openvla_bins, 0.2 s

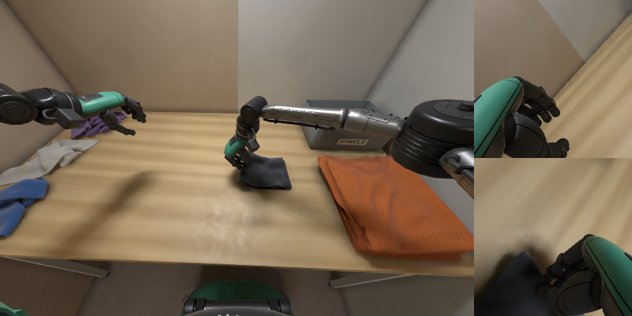R 24 26 568, 39 59 71, -92 24 30, 1, tips 19 37 124, 21 54 126, 2 52 126, -13 47 121, -28 49 109. L -294 -96 460, 14 40 91, -40 86 -32, 31, tips 15 -24 124, 21 -69 125, 4 -69 125, -13 -70 122, -28 -72 109. Base. Head 0 40. Camera 497, 0 -68 -73

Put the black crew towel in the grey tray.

133 119 119 127 125 131 0 128 128 128 128 127 128 128 128 128 128 128 128 128 128 128 128 128 128 128 128 128 82 128 128 128 128 128 128 128 128 128 128 128 128 128 128 128 128 128 128 128 128
